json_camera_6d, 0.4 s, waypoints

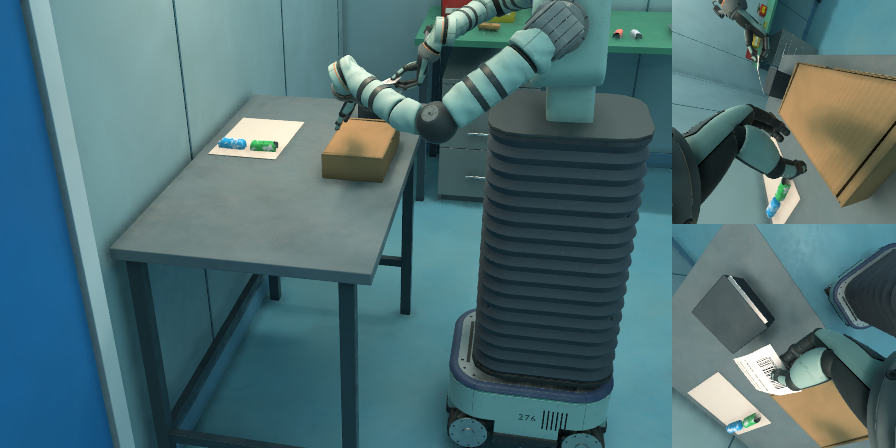R 170 -415 2269, -93 23 28, 33 85 41, 0, tips 13 35 104, 17 44 105, 4 43 105. L 14 -266 2042, -30 74 59, -33 50 -80, 41, tips 13 -12 105, 18 -66 105, 4 -66 105. Base. Camera 876, -2 -88 -47
{"right": {"position": [0.170, -0.415, 2.269], "rotation": [0.147, -0.476, 0.867, 0.330, 0.850, 0.410], "gripper": 0.000, "thumb": [0.013, 0.035, 0.104], "index": [0.017, 0.044, 0.105], "middle": [0.004, 0.043, 0.105]}, "left": {"position": [0.014, -0.266, 2.042], "rotation": [0.892, 0.441, -0.095, -0.333, 0.501, -0.799], "gripper": 0.041, "thumb": [0.013, -0.012, 0.105], "index": [0.018, -0.066, 0.105], "middle": [0.004, -0.066, 0.105]}, "base": [0.000, 0.000, 0.000]}

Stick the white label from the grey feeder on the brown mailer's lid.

{"right": {"position": [0.139, -0.370, 2.190], "rotation": [0.139, -0.474, 0.869, 0.353, 0.844, 0.404], "gripper": 0.000, "thumb": [0.014, 0.045, 0.100], "index": [0.017, 0.037, 0.102], "middle": [0.004, 0.040, 0.104]}, "left": {"position": [0.004, -0.267, 2.038], "rotation": [0.892, 0.444, -0.085, -0.325, 0.501, -0.802], "gripper": 0.041, "thumb": [0.014, -0.013, 0.105], "index": [0.018, -0.066, 0.105], "middle": [0.004, -0.065, 0.105]}, "base": [0.000, 0.000, 0.000]}
